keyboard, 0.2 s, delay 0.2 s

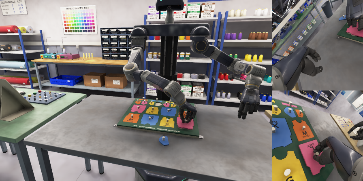R 276 471 826, -1 100 1, 94 1 35, 4, tips 15 36 124, 24 54 126, 6 55 125, -10 42 59, -22 41 53. L 536 397 746, 0 100 0, 57 0 82, 22, tips 15 -28 125, 24 -65 125, 6 -66 126, -10 -40 66, -22 -39 59. Base. Camera 513, 0 33 94, 100 1 0

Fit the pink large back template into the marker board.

R> d3 f1 w2 x4 thumb -1 0 0 index 0 -1 0 middle 0 1 1 little 0 0 -1 L> x1
